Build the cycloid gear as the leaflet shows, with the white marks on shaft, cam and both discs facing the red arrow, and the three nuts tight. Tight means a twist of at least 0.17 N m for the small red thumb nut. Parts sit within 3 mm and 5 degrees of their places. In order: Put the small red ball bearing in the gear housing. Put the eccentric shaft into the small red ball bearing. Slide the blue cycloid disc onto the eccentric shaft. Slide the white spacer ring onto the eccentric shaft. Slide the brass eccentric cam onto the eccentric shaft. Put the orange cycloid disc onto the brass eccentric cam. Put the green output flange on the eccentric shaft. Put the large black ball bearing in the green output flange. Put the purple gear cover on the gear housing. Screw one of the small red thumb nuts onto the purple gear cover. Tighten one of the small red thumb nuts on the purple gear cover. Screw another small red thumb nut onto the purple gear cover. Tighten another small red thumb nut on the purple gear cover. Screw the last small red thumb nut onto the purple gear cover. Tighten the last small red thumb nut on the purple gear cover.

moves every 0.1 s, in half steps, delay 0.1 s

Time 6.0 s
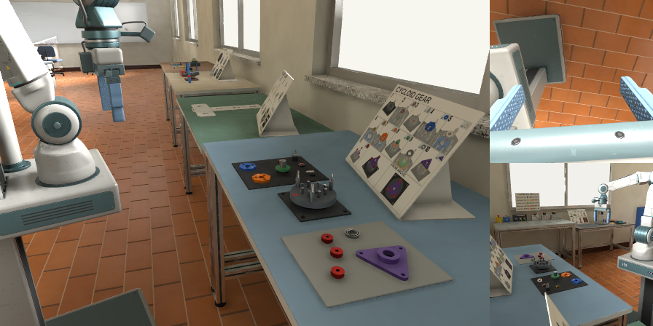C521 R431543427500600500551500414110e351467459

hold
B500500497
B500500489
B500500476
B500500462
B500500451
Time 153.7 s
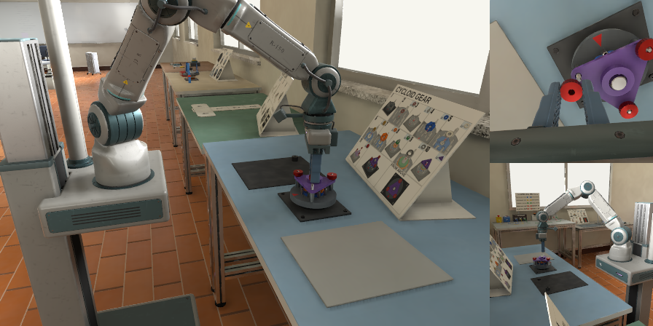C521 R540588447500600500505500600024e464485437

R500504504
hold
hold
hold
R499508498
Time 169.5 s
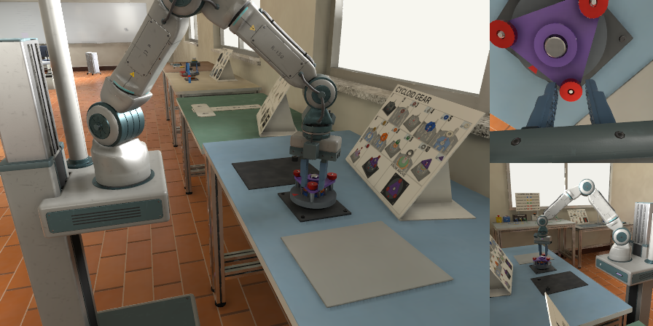C521 R540593447500600500597500476032e469483451

R498500501500382500500
R500500500500382500500
R500500500500380500500
R500500500500380500500
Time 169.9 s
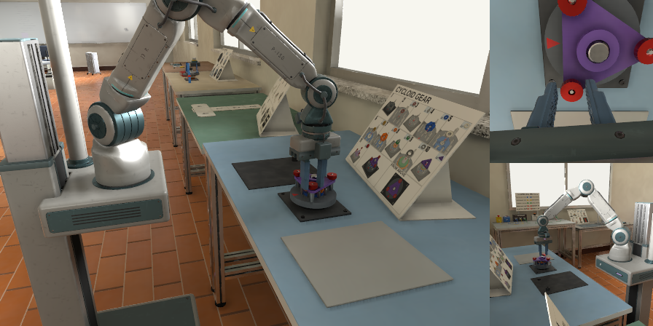C521 R540593447500600500584500555032e468484444

R500500500500380500500
R500500500502382499500
R500500500502406499500
R500500500500450500500
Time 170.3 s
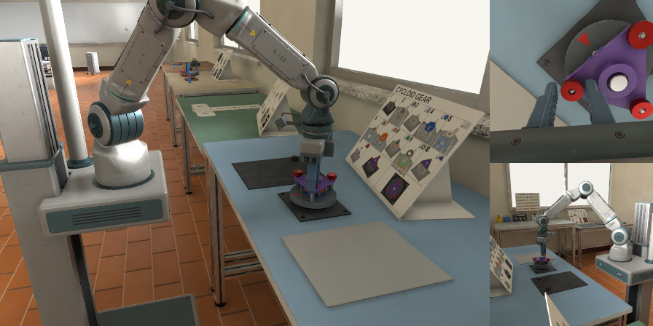C521 R540593447500600500517500599032e467487436

hold
hold
hold
R500500500500500500468
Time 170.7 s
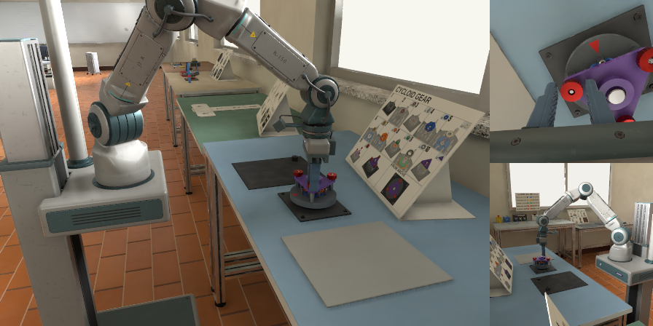C521 R540592447500600500504500600032e467487436

hold
hold
hold
R499500498500508500500
R499500498500546500500
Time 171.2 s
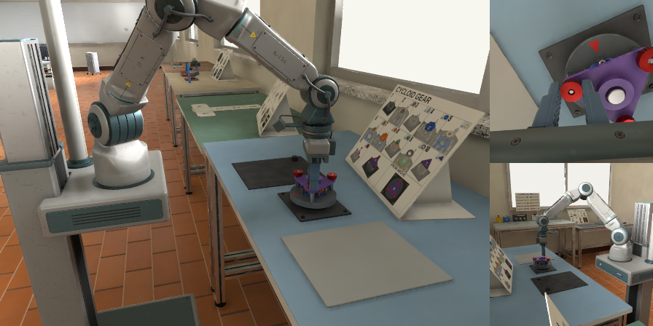C521 R540593447500600500504500600024e467488436

R499500498500590500500
R499500498500614500500
R500500500500620500500
R500500500500620500500
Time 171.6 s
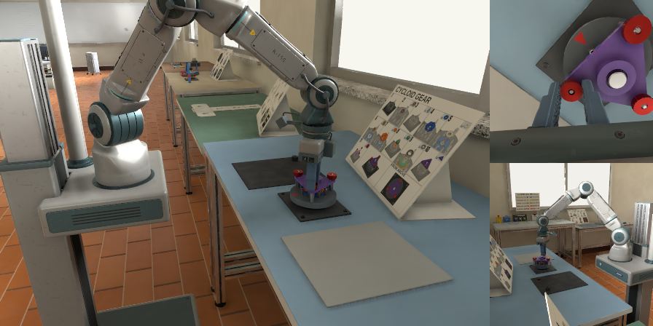C521 R540593447500600500560499580024e467485443

R500500500500620500500
R500500500501618502500
R499500498501618502500
R499500498501618502500
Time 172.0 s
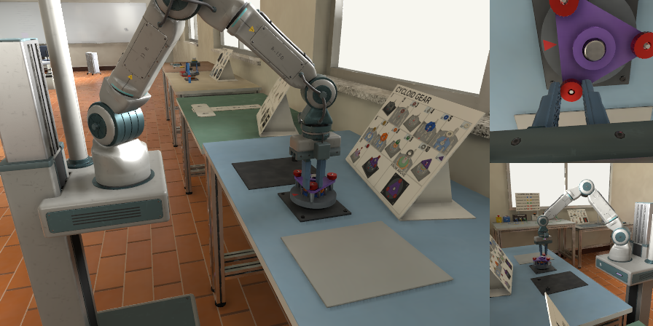C521 R540593447501600501600499509024e469483450

R499500498499620503500
R499500498499620503500
R499500498499620503500
R500500500500618500500
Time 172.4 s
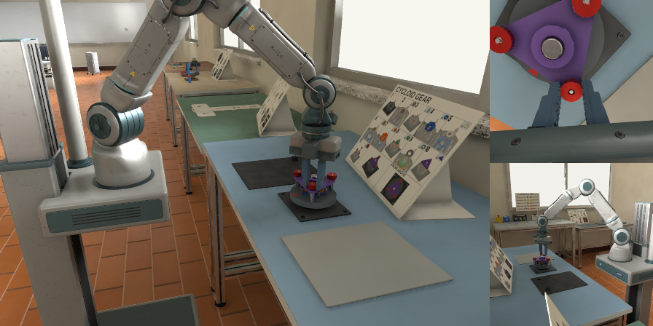C521 R540593447500600500574500433024e470482457

R500500500500618500500
R500500500500618500500
R499500498501620502500
R499498498501620502500
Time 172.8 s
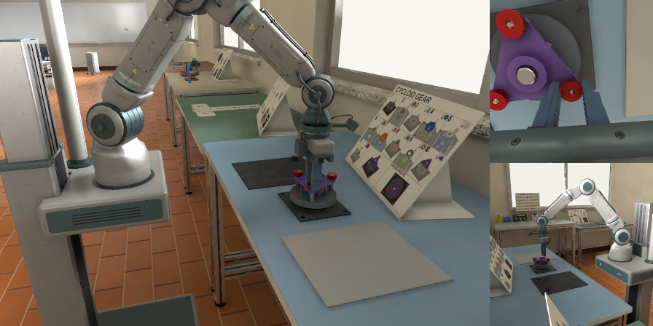C521 R540593447501600500501500400024e471482464

R499498498500620500500
R499498498500618500500
R501498497500618500500e506502528
R501498497500620500500
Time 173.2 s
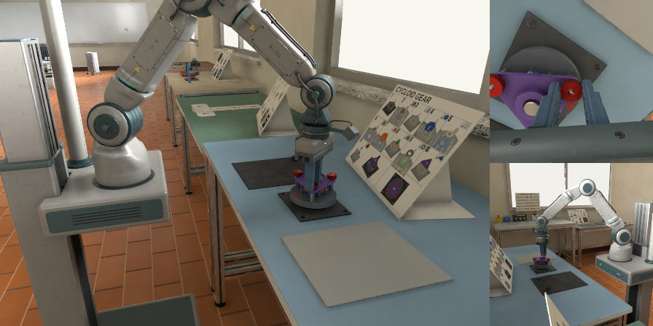C521 R540593448501600501434501425024e473482469

R501498497500620500500
R499498498498618501500
R499498498498618501500
R499498498500620500500
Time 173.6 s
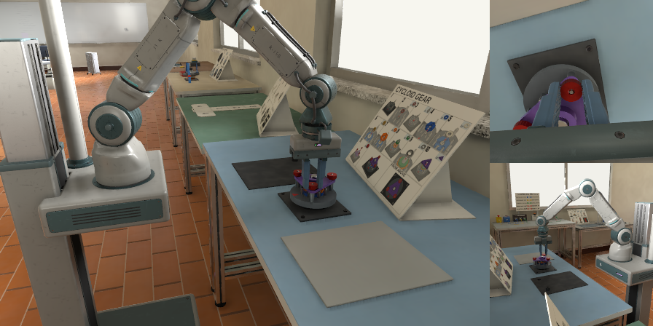C521 R540593448500600500400500508024e475483478

R499498498500620500500
R499498498500620500500
R499498498500618500500
R499496498500618500500
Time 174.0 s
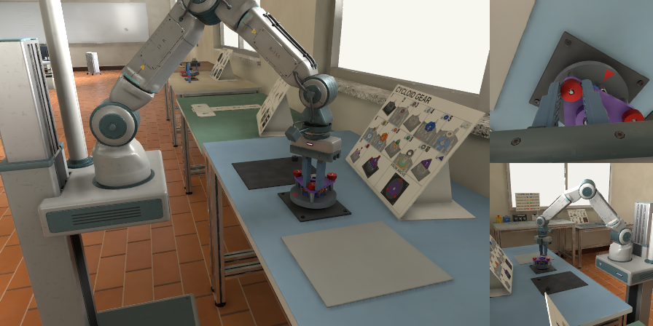C521 R540593448500600501439500579024e477486485

R499496498500618500500
R499496498500620500500
R499496498498612501500
R499496498498574501500
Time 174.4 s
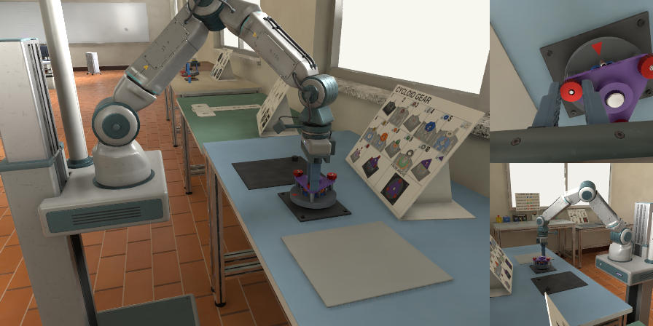C521 R540593447501600501517499599024e479490493

hold
hold
R499496498500500500500
hold
R499496498500500500510
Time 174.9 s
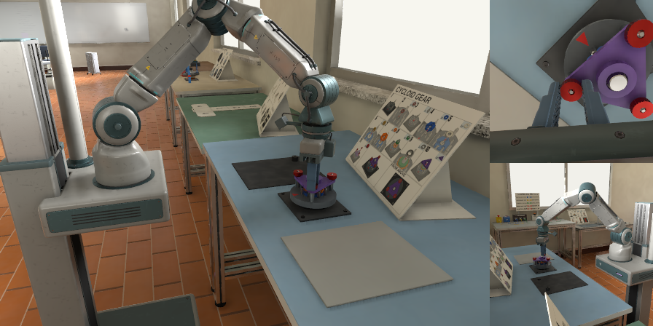C521 R540593447500600500539500592024e480491494

R499496498500498500508
hold
hold
R501502502500476500500
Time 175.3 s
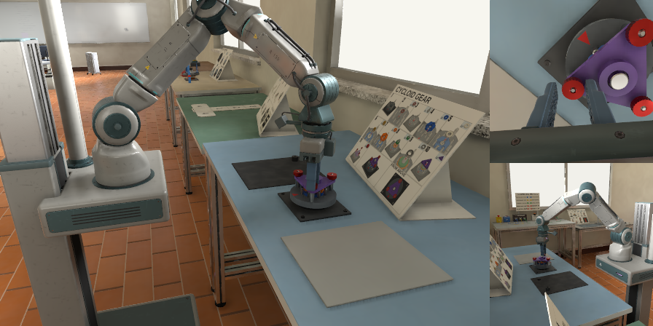C521 R540592447500600500538500592032e480490494

R501502502500434500500
R500500500500400500500
R499500498500388500500
R500500500500386500500
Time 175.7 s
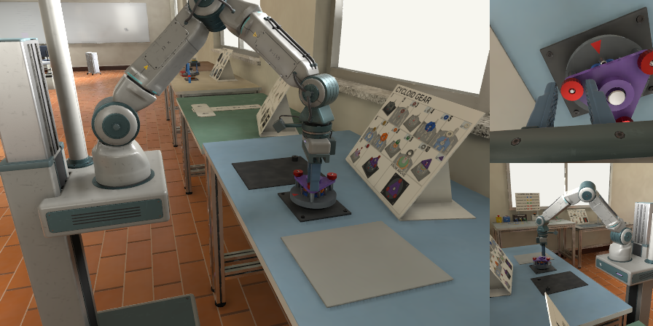C521 R540593447500600500481500598032e478487488

R500500500500386500500
R500500500500386500500
R500500500500386500500
R498500501500386500500
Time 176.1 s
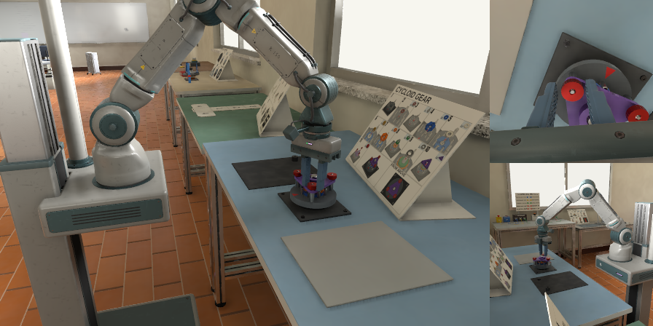C521 R540593447500600500417500555032e476485481

R500498500500386500500
R500500500500386500500
R500500500500386500500
R498500501500386500500
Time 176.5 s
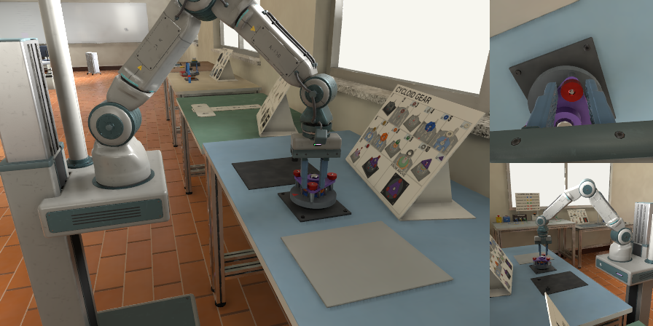C521 R540593447500600500402501479032e474483474

R500500500500386500500
R500500500500386500500
R500500500500386500500
R500500500500386500500
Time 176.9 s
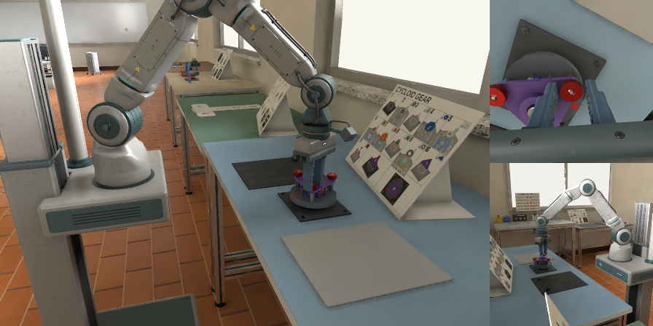C521 R540593447500600500438501421032e473482469

R500500500500386500500
R500500500500386500500
R500500500500386500500
R500500500500386500500
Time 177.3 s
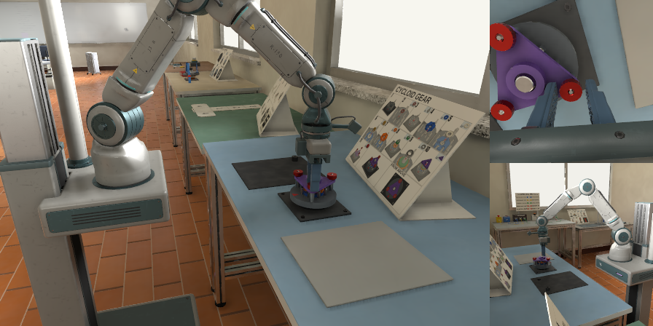C521 R540593447500600500523500403032e471482461

R500500500500386500500
R500500500500386500500
R500500500499384498500
R500500500499384498500
